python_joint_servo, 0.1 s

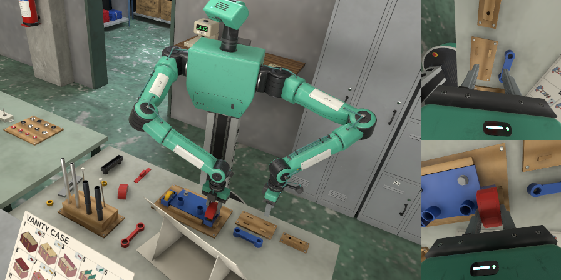R joints 78 -1 -114 84 -101 66 -79, 489 110 94, 0 0 -100, 21 98 0, 37. L joints 85 64 -115 116 74 -65 -47, 466 340 152, 0 0 -100, 98 -22 0, 50. Torso joints 710. Base. Camera 1537 269 1141, -82 -16 -55, -26 96 10
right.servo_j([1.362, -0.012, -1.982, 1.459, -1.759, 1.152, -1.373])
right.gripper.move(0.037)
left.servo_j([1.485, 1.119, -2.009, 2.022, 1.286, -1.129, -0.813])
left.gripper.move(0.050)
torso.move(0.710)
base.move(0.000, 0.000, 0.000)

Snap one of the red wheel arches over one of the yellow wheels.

right.servo_j([1.343, -0.018, -1.992, 1.439, -1.771, 1.139, -1.378])
right.gripper.move(0.027)
